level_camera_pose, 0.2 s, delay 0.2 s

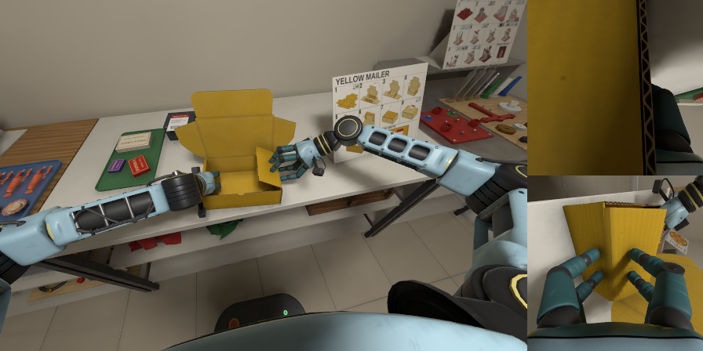R 46 413 369, -80 59 -7, -59 -81 -4, 38, tips 19 -28 131, 19 26 131, -19 26 131, -19 -26 131. L -188 466 365, -7 71 70, -99 3 -13, 3, tips 18 13 129, 19 -6 127, -19 -8 128, -19 12 129. Base. Head -10 50. Camera 504, 0 77 64, 100 0 0
R511603342420559493441419496038t500500500i500500500m500500500r500500500 L453616341493571570401503487003t500500500i500500500m500500500r500500500 B500500500 E500500

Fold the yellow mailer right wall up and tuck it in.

R509605343444583503417444494036t500502500 L453618342492569572401503486000t500483491i500521487m500524485r500475485
